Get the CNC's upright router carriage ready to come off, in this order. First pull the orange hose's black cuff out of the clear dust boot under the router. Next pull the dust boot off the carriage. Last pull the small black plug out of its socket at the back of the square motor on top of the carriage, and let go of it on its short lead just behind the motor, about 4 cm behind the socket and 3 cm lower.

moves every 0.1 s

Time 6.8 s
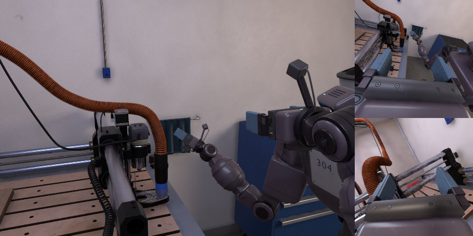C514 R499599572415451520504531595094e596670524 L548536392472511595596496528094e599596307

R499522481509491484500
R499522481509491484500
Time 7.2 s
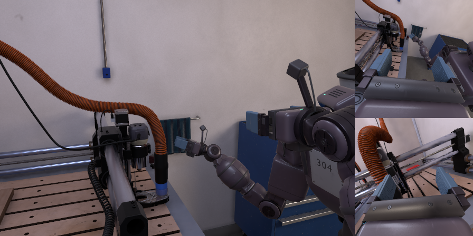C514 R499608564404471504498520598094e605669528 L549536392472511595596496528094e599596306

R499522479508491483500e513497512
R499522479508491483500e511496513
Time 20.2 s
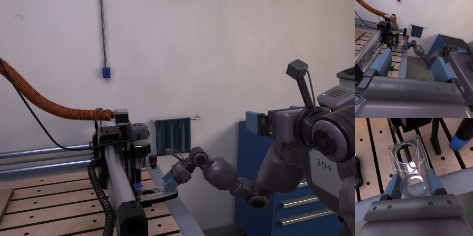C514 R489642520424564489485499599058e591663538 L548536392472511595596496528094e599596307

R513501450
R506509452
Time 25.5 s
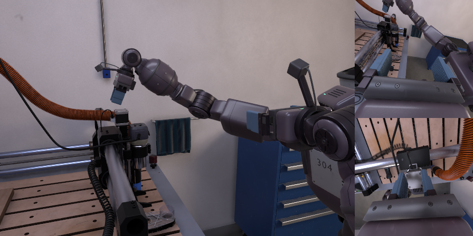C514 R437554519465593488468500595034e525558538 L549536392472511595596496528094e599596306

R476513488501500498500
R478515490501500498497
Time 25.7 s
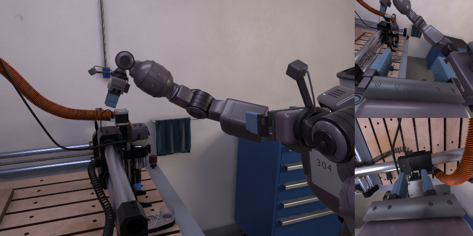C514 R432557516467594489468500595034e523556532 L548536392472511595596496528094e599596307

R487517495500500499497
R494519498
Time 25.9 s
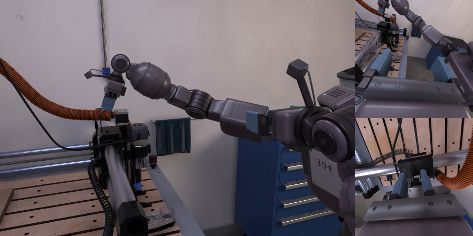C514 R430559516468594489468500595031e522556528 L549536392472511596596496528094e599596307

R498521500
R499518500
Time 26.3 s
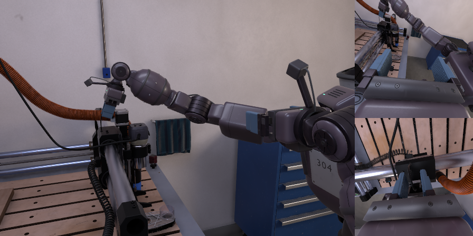C514 R430567516467594489468500595031e522561531 L549536392472511595596496528094e599596306

hold
R500501500501500500469
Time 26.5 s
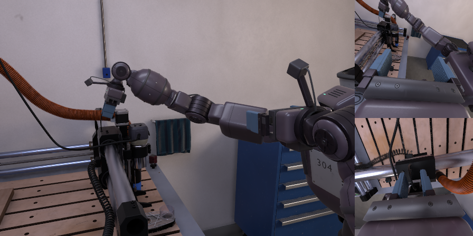C514 R430566516467594489468500595031e522561531 L549536392472511595596496528094e599596307

hold
R500500500
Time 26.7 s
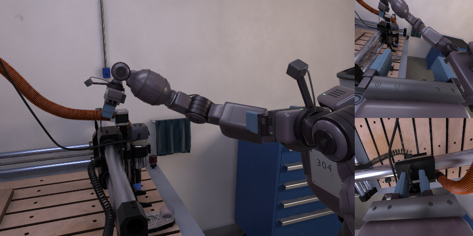C514 R430567516467594489468500595018e522561531 L549536392472511595596496528094e599596306

hold
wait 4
R501493500
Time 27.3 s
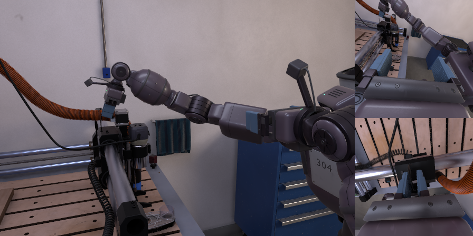C514 R430567516467594489468500595017e522561531 L549536392472511595596496528094e599596307

R501487500
R501482500
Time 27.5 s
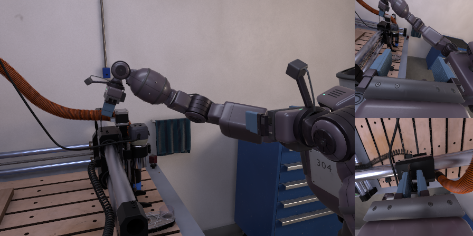C514 R430565516467594489468500595017e522560530 L548536392472511595596496528094e599596306

R501486499
R500492500
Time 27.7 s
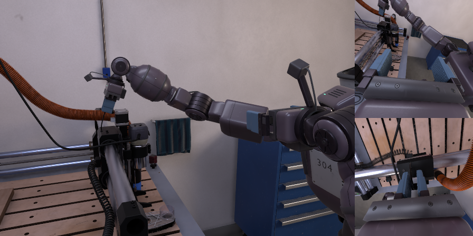C514 R430561516467594489468500595017e521557529 L549536392472511595596496528094e599596307

hold
hold
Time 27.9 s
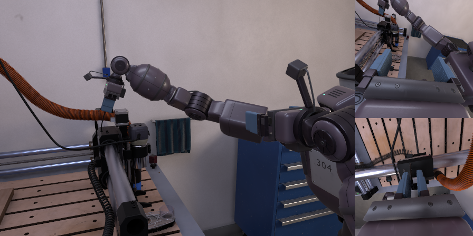C514 R430561516467594490468500595017e521557528 L548536392472511595596496528094e599596307

hold
hold
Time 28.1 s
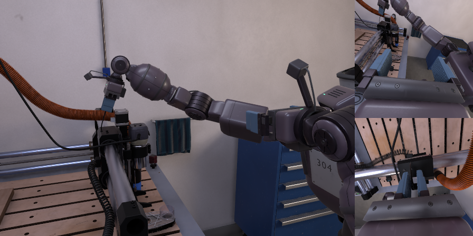C514 R430561516467594490468499595017e521557528 L549536392472511595596496528094e599596307

hold
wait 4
R496500500499504500500
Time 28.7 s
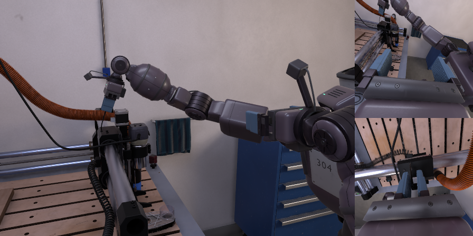C514 R430561516467594490468500595017e521557528 L549536392472511595596496528094e599596306

R492501501499508500500
R487503501500513501500
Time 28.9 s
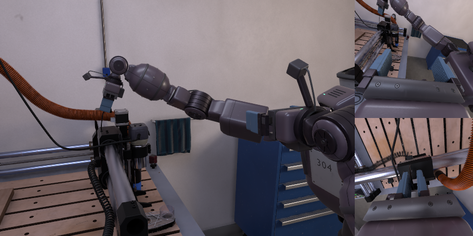C514 R428561516466594491475500597017e521556526 L549536392472511595596496528094e599596306

R484505502500516501500
R483509502500518501500
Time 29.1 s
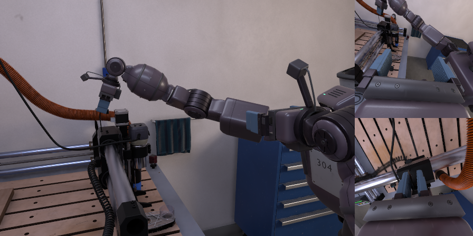C514 R425562516465594494483500599017e520554522 L549536392472511595596496528094e599596307

R486514502500518501500
R489521502501515501500
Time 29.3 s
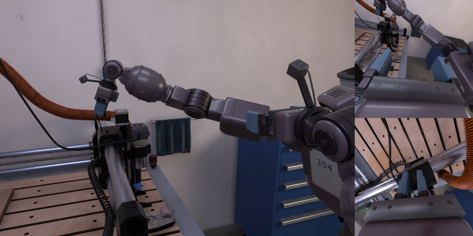C514 R422565517464593499499500600017e519553518 L549536392472511595596496528094e599596307

R492525503500513501500
R495525503500510501500
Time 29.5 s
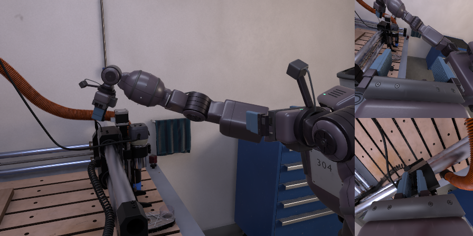C514 R420571517463593503507500600017e519556518 L549536392472511595596496528094e599596307

R497520502500508501500
R499511501
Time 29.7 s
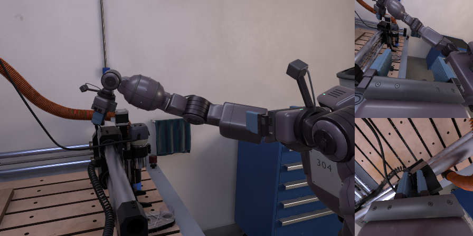C514 R420574518463593504511500599017e518560520 L549536392472511595596496528094e599596306

R499504500500502500500
hold
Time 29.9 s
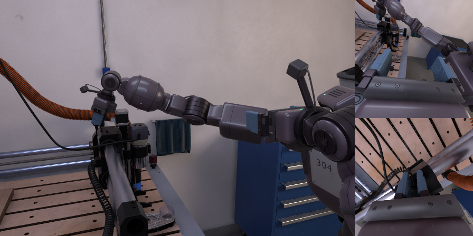C514 R419575518463593505513500599017e518560520 L549536392472511595596496528094e599596306

hold
hold
R500500499500500500519
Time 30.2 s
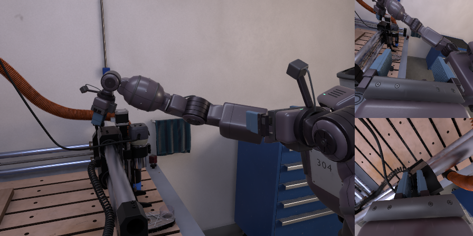C514 R419575518463593505513500599017e518560520 L549536392472511595596496528094e599596307

hold
hold
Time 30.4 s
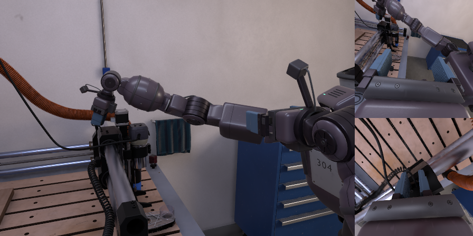C514 R420575518463593505513500599030e518560520 L549536392472511595596496528094e599596307

hold
hold
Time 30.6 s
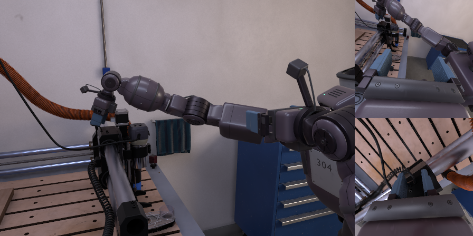C514 R420575518463593505513500599035e518560520 L549536392472511595596496528094e599596307

hold
R502494497
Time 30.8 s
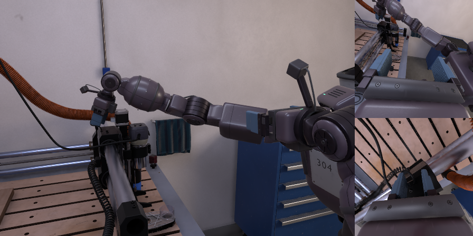C514 R420575518463593505513500599035e518560520 L549536392472511595596496528094e599596306

R506484497500500502500
R510473496500500503500
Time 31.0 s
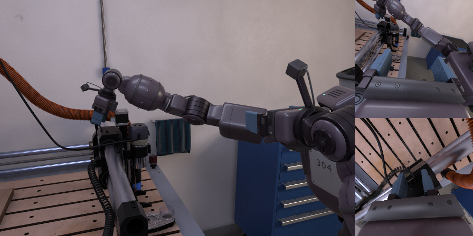C514 R421572518462592506513499599036e519560522 L548536392472511595596496528094e599596307

R515465496500500503500e507490516
R520464495500501505509
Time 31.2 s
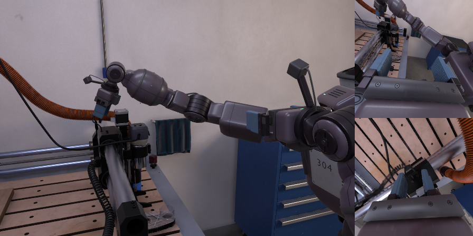C514 R423566517460592506513499599036e520559525 L549536392472511595596496528094e599596306

R526468493501503507500
R531473488501504509520
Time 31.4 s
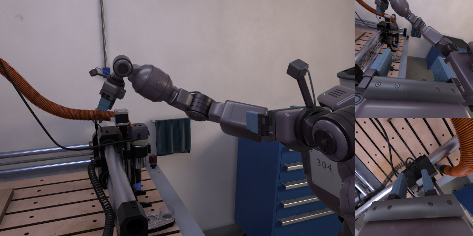C514 R430558515455589508515499599036e522559531 L549536392472511595596496528094e599596307

R535474485502504511500
R537474484502504512530
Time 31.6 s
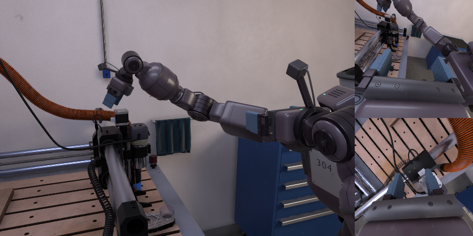C514 R435554512450586509517499598050e525561538 L549536392472511595596496528094e599596307

R537475484502504511500
R532479486502504510506
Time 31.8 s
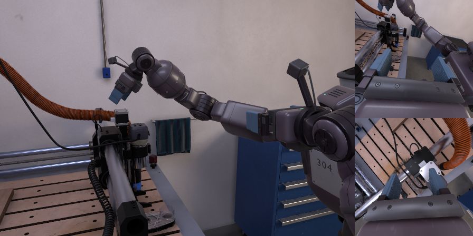C514 R444548508442580513521500598070e527561543 L549536392473511595596496528094e599596307

R524483489501503508500
R515490493500502505500
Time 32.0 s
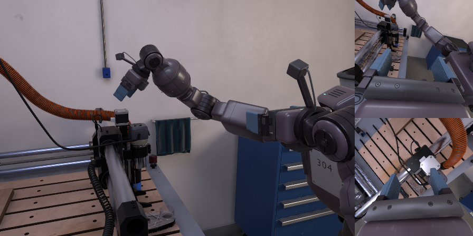C514 R449545506438577514522500597070e529561545 L549536392472511595596496528094e599596307

hold
R502499499
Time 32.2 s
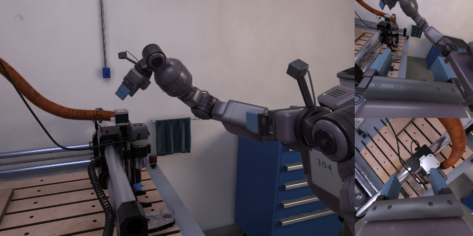C514 R450544506437576515523500597070e529561546 L549536392472511595596496528094e599596307

hold
hold
hold
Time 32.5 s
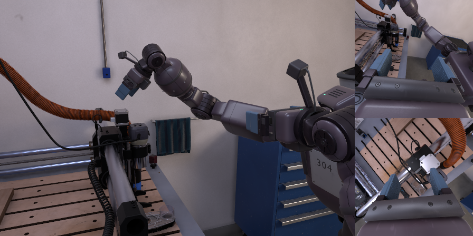C514 R450544506437576514523500597070e529561546 L549536392472511595596496528094e599596306

hold
hold
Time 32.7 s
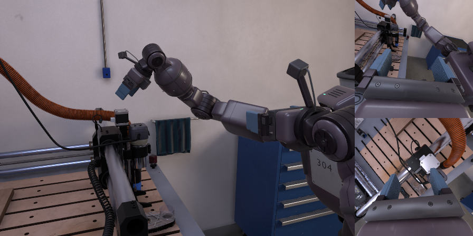C514 R450544506437576514523501597070e529561546 L549536392472511595596496528094e599596307

hold
hold
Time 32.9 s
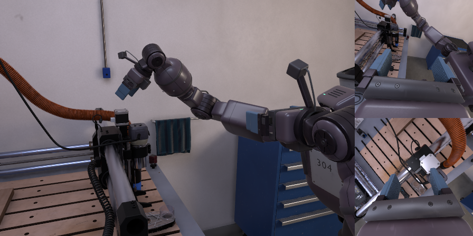C514 R450544506437577514523501597070e529561546 L549536392472511595596496528094e599596307

hold
hold
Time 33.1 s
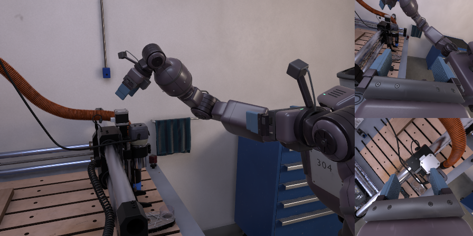C514 R450544506437576514523501597070e529561546 L549536392472511595596496528094e599596307

done
